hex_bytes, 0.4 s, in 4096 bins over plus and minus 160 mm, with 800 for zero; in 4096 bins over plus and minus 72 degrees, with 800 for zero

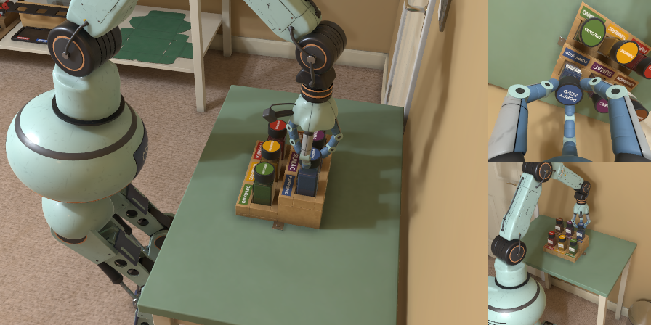R 135 773 883, 0 100 0, 30 0 95, 39, tips 0 -27 146, 23 13 146, -25 14 146. Base. Camera 954, 0 67 74, 100 0 0

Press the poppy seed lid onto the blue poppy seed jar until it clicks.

80180082A800800800D558008587D77947D27B187C7B77A8800800800
